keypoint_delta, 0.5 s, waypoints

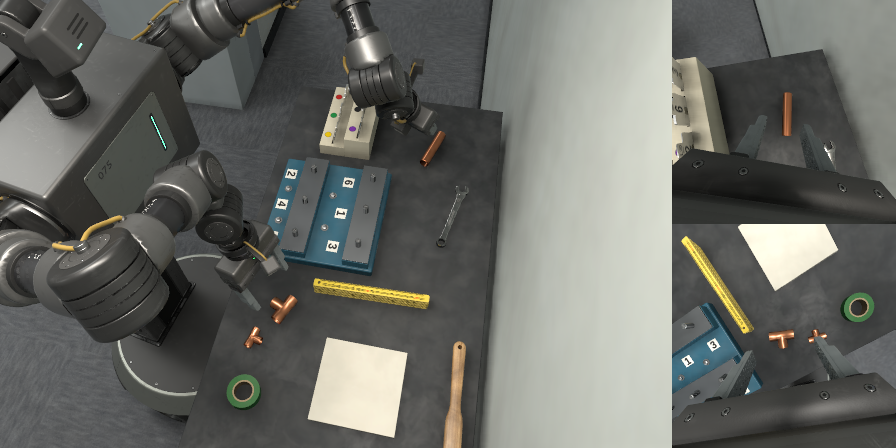R -164 940 459, 23 97 -11, -51 2 -86, 81. L 147 956 847, 35 84 41, 77 -2 -63, 47. Base. Camera 1083, -3 85 53, 100 4 0

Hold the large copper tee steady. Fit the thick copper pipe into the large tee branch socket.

R520537509489505499474503509 L526521492481508512469506494 B500500500
